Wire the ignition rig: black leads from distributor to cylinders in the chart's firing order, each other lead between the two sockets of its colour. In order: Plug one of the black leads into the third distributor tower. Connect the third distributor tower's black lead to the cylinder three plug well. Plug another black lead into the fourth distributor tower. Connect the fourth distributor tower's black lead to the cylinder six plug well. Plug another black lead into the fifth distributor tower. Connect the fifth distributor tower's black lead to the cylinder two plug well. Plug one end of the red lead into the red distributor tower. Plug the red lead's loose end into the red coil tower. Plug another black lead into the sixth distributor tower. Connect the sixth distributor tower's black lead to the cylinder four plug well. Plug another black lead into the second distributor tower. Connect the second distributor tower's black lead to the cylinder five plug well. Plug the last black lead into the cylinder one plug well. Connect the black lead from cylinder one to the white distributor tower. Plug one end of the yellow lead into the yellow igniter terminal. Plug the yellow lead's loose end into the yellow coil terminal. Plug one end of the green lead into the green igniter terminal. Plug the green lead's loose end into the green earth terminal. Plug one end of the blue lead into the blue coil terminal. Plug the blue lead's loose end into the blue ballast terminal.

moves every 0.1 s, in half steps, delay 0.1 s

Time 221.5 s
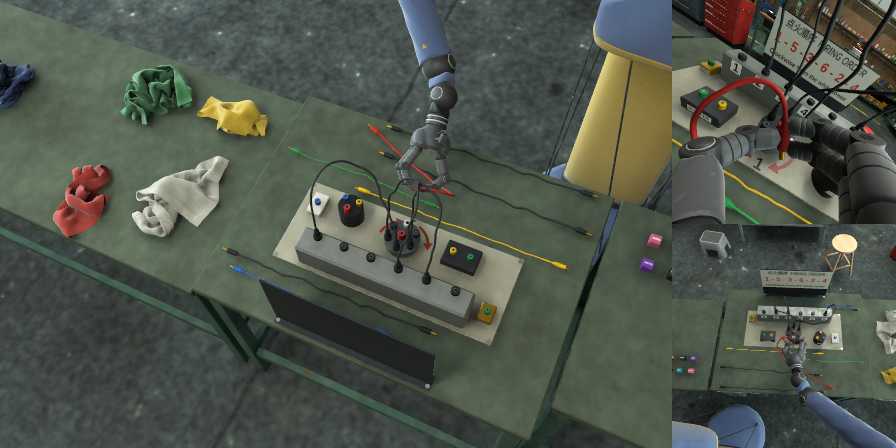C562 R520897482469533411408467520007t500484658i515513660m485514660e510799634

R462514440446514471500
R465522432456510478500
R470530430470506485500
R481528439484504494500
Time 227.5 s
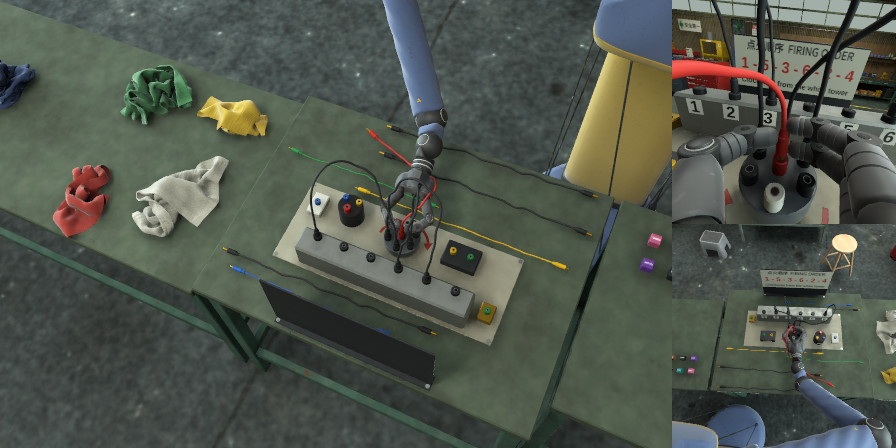C562 R510910461466513407406495534008t500483659i515511661m485514660e513823616

Rm500485492
hold
hold
R500504500
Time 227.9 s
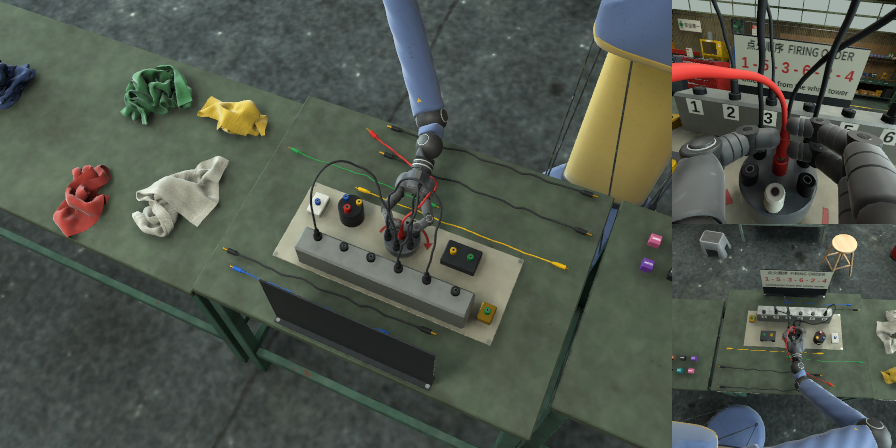C562 R510910461466513407406495534005t500485658i515511660m485513659e513823616

R500514500t500519488
R500524500
R500530500
R501536502
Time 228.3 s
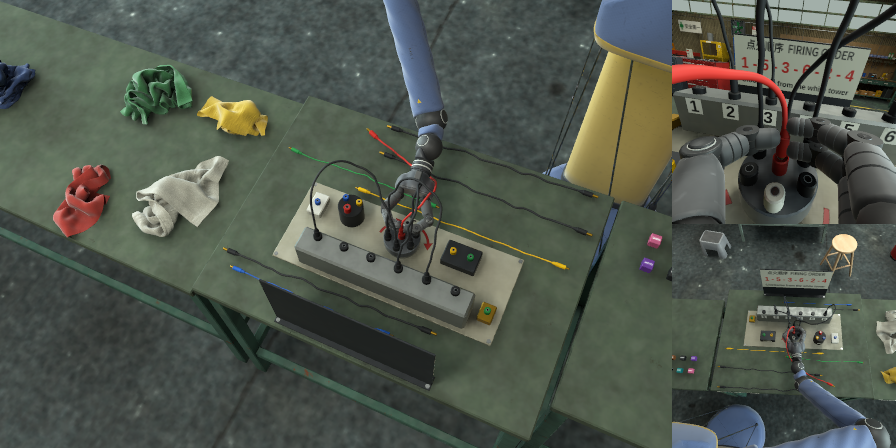C562 R510910461466513407406495534005t500485658i515512660m485513659e513825615

R500534500
hold
R500530500
R500518500e499502494
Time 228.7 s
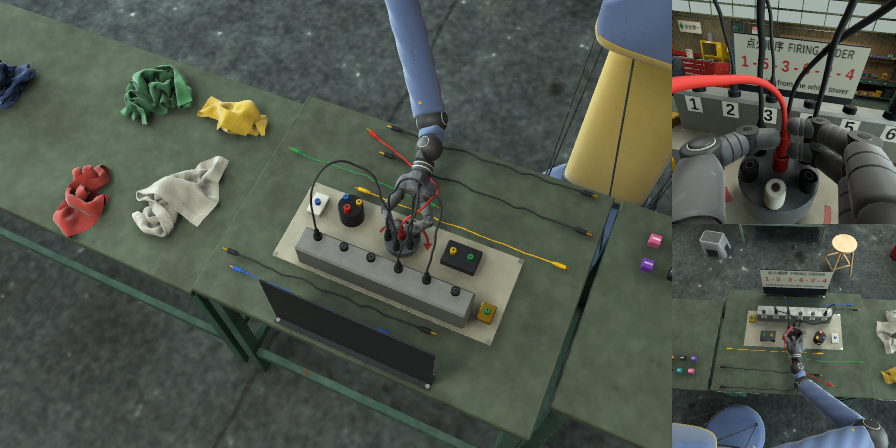C562 R510911461466513407406495534005t500485658i515511660m485513659e514825615

R500508500
R500506500
R500506500
hold
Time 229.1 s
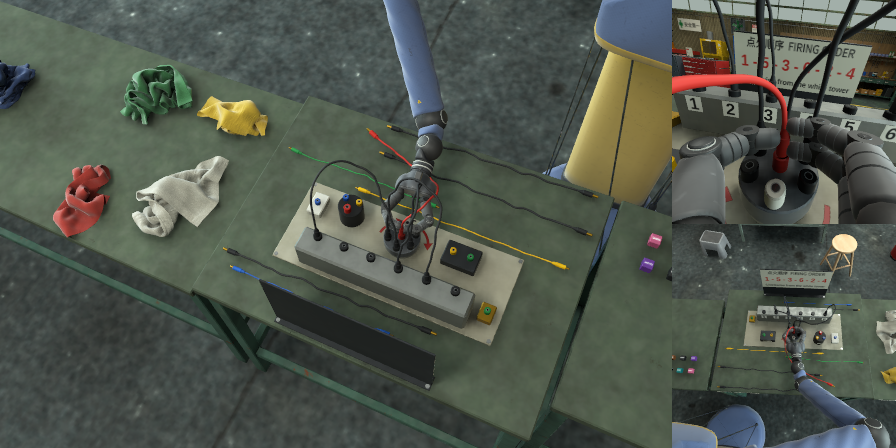C562 R510911461466514407406495534005t500485658i515511660m485513659e513824615

hold
R500504500
R500500500
R500498500
R500496500
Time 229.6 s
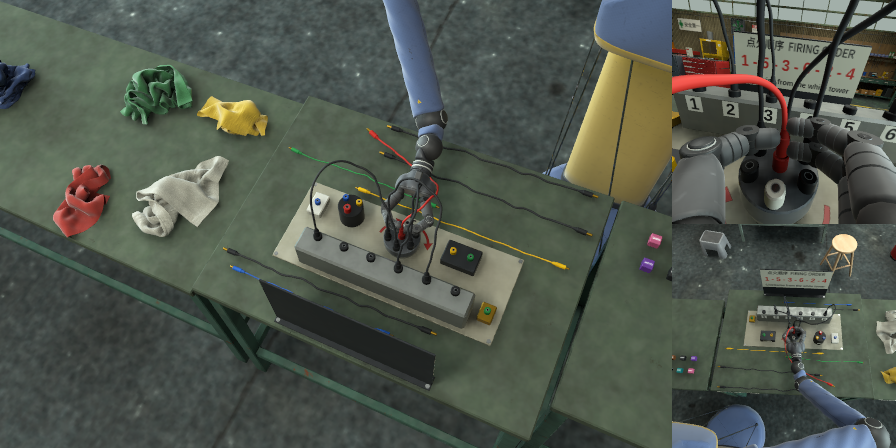C562 R510911461466514407406495534005t500485658i515511660m485513659e513824615

hold
hold
R500500500
R500506500
R500504500t500513492i500490494m500490495
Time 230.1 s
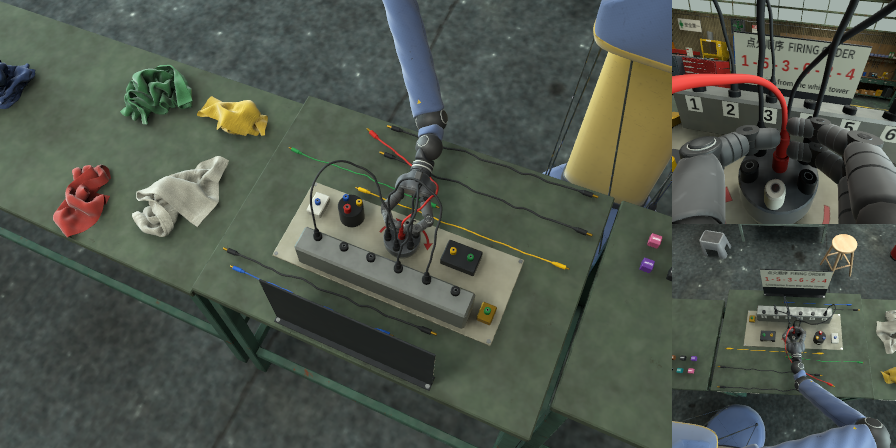C562 R510911461466513407406495534005t500485658i515511660m485513659e513824615

R500500500t500503498i500500498m500499499
Rt500496500i500507500m500505500
R500498500t500495501i500507501m500506501
R501496508t500495501i500507501
